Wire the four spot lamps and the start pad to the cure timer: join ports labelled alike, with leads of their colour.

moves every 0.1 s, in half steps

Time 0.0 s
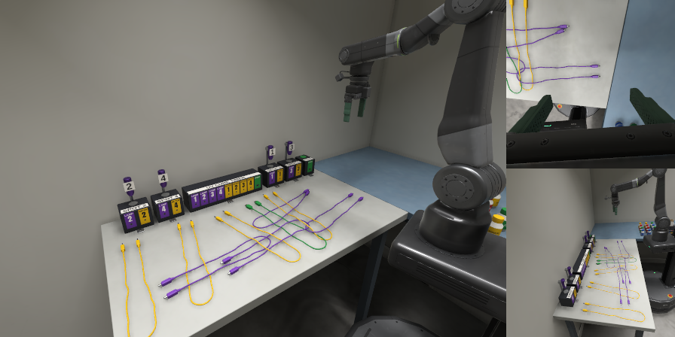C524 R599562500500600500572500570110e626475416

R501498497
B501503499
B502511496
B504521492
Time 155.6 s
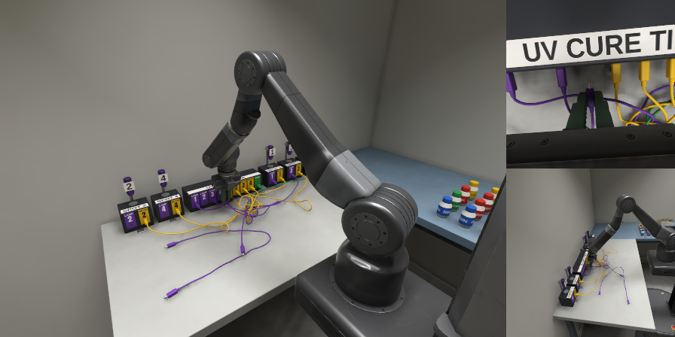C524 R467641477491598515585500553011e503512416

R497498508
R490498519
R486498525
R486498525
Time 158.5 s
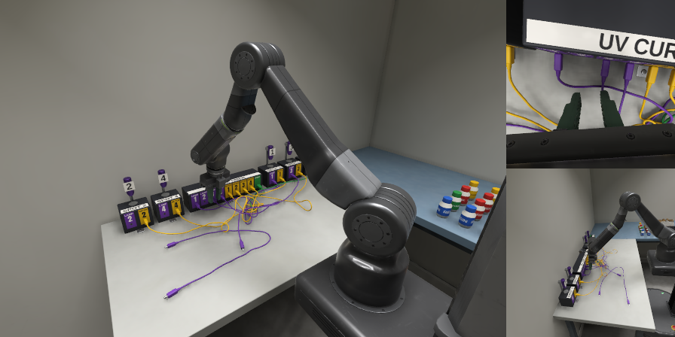C524 R456634465486598513568500574026e501508409

R460500432500448500500
R463500435500446500500
R465500439500444500500
R465500439498444501500
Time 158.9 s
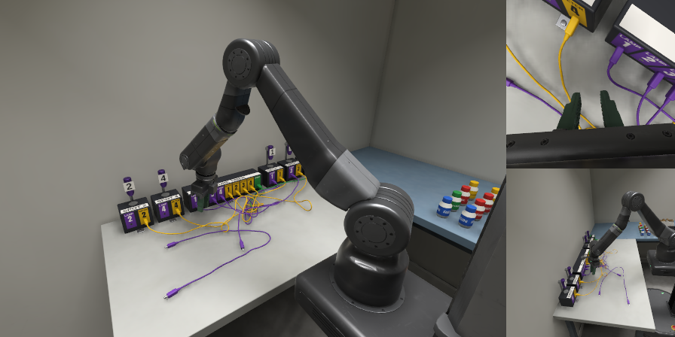C524 R447635451483598506532499595026e498507402

R465500439499444503500
R464502441501444502500
R466502441500444500500
R464504437498444501500
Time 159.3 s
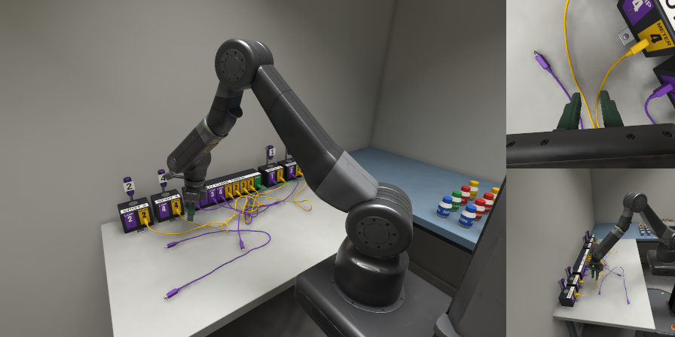C524 R439635438481598498489500599026e494507397

R463506435498446501500
R461506434500450500500
R460508432501454502500
R466510441499462503500
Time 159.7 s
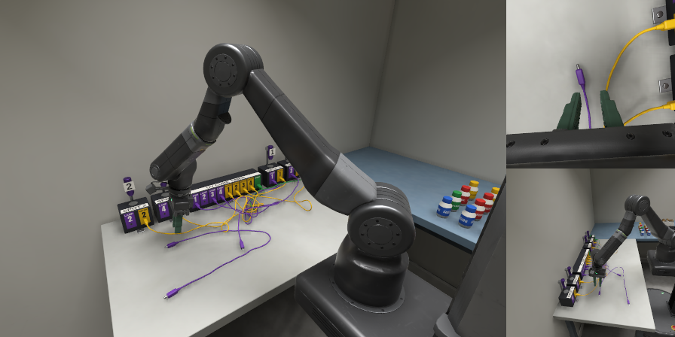C524 R430638423483598491453500588026e489509391

R473508455498476501500
R484504472500488500500
R495500487500494500500
hold
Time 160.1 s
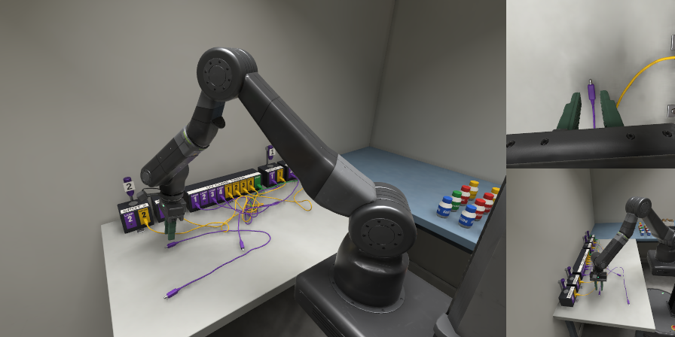C524 R426639418484598489445500584026e486511388

hold
hold
hold
R504518500500498500500
R504536500500496500500
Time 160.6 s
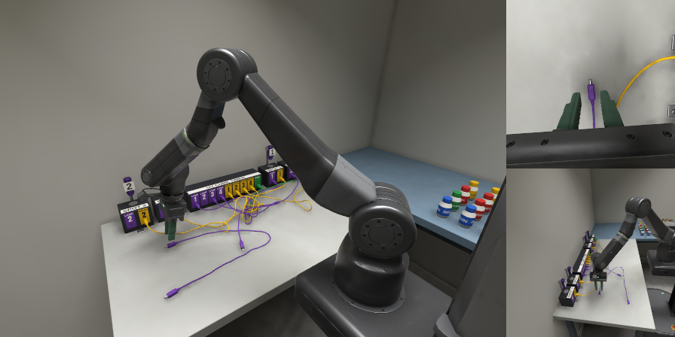C524 R426640418484598489445500583026e485512388

R503536501
R501528502
R503522501
R503516501
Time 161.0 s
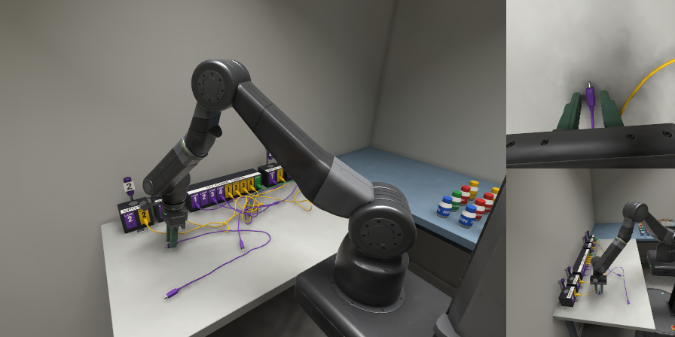C524 R426648418484598489444500583026e482517390

R504508500
hold
hold
R502498499501500502473
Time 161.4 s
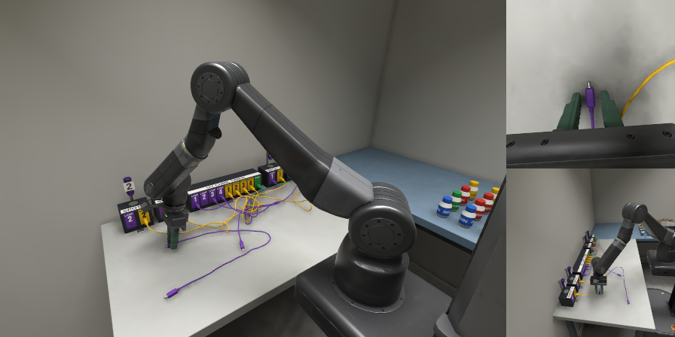C524 R427649419484598489444500583026e481517390

hold
hold
hold
hold
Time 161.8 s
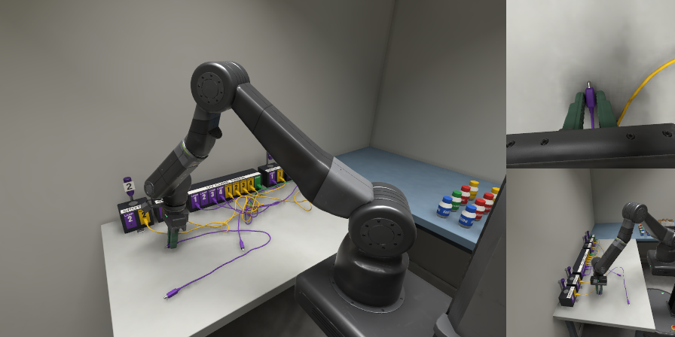C524 R427649419483598489444500583016e481517390

hold
hold
hold
R505476502500502500500
R507454508500506500500
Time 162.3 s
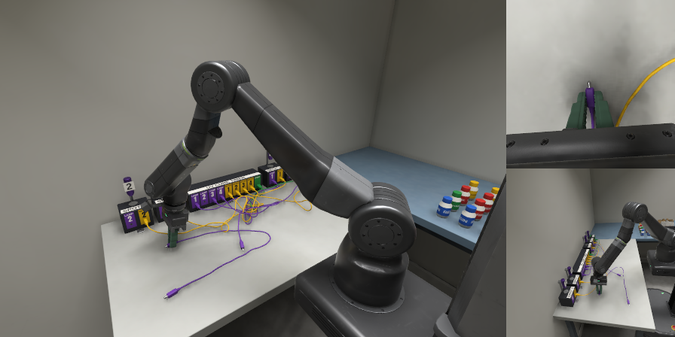C524 R427647419483598489444500583010e482516390

R513438516500522500500
R518432523500538500500
R523436532500548500500
R526448539500552500500
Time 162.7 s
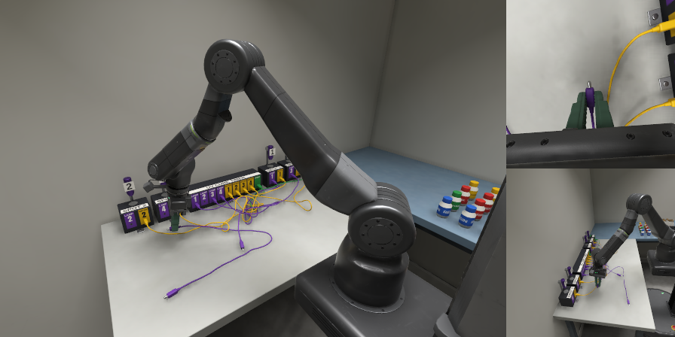C524 R430634424481598494468500595010e490507389

R529464546500554500500
R531478550500556500500
R532488552500558500500
R533496551500560500500
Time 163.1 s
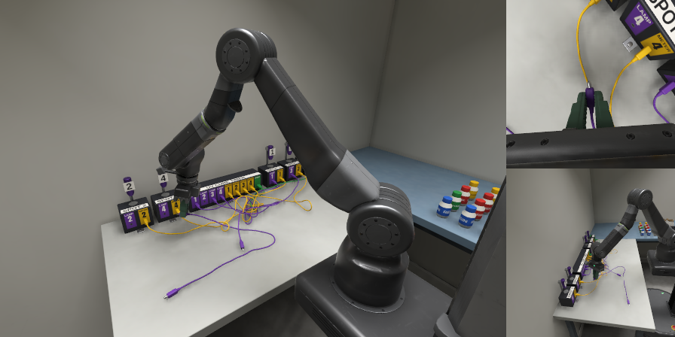C524 R436628435480598502510500599010e496503392

R533498551500558500500
R534500553500558500500
R535502555502558499500
R533506556502558499500
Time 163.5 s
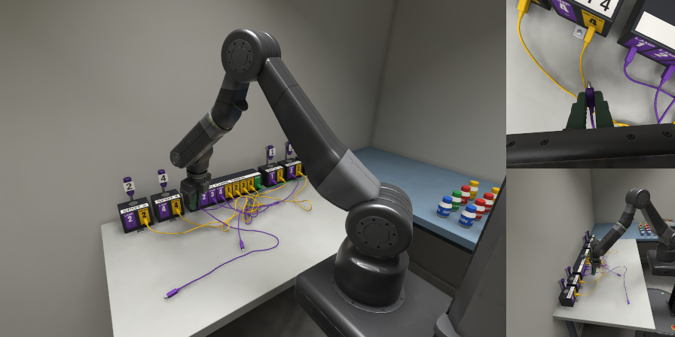C524 R444629447483598510553500585010e498503396

R532512558500556500500
R533520560500552500500
R527534558500542500500
R521544552500530500500
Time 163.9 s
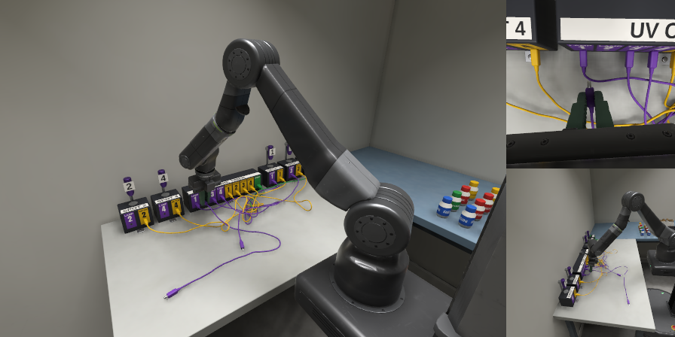C524 R450634460489598516581500559011e497508403

R514546540500516500500
R508538525
R504520511
R501504502503500501500
